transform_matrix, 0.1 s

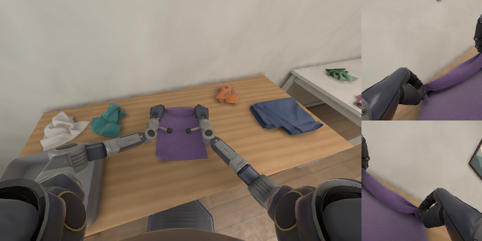R 650 -100 833, 73 13 -67, 68 2 73, 0, tips 16 47 121, 16 63 127, 3 59 126, -13 52 122, -27 53 109. L 653 113 836, 73 -15 -67, -67 6 -74, 0, tips 21 -50 121, 16 -63 127, 5 -49 122, -13 -51 122, -28 -53 109. Base. Head 0 52. Camera 109 0 1425, 62 0 -79, 0 -100 0
right matrix: -0.113 0.678 0.726 0.650 0.991 0.023 0.132 -0.100 0.073 0.735 -0.674 0.833; gripper: 0.000; thumb: 0.016 0.047 0.121; index: 0.016 0.063 0.127; middle: 0.003 0.059 0.126; ring: -0.013 0.052 0.122; little: -0.027 0.053 0.109
left matrix: -0.145 -0.672 0.726 0.653 -0.988 0.056 -0.146 0.113 0.057 -0.738 -0.672 0.836; gripper: 0.000; thumb: 0.021 -0.050 0.121; index: 0.016 -0.063 0.127; middle: 0.005 -0.049 0.122; ring: -0.013 -0.051 0.122; little: -0.028 -0.053 0.109
base: 0.000 0.000 0.000
head: -0.002 0.902

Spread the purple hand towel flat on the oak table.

right matrix: -0.111 0.698 0.707 0.651 0.991 0.026 0.130 -0.103 0.072 0.716 -0.695 0.840; thumb: 0.019 0.072 0.107; index: 0.020 0.036 0.116; middle: 0.004 0.047 0.120; little: -0.028 0.053 0.109
left matrix: -0.135 -0.693 0.708 0.653 -0.988 0.044 -0.145 0.120 0.070 -0.719 -0.691 0.840; thumb: 0.020 -0.074 0.106; index: 0.020 -0.037 0.116; middle: 0.005 -0.046 0.120; little: -0.028 -0.054 0.109
head: 0.000 0.902
